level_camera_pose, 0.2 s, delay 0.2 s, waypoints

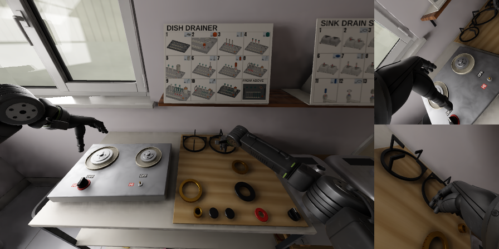R 198 500 496, 0 100 2, 4 -2 100, 0, tips 14 56 95, 20 41 103, 4 33 100, -8 34 53, -18 33 49. L -326 289 333, 0 100 0, -23 0 -97, 81, tips 13 10 103, 18 -89 104, 3 -90 105, -11 -90 102, -24 -88 86. Base. Camera 1375, 0 56 83, 100 0 0
R550625374500600502504498600000t500500500i500500500m500500500r500500500l500500500 L418572333500600500477500403081t500500500i500500500m500500500r500500500l500500500 B500500500

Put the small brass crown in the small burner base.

R554627373500600502504498600011t497469511i503513500m499520504r500500501
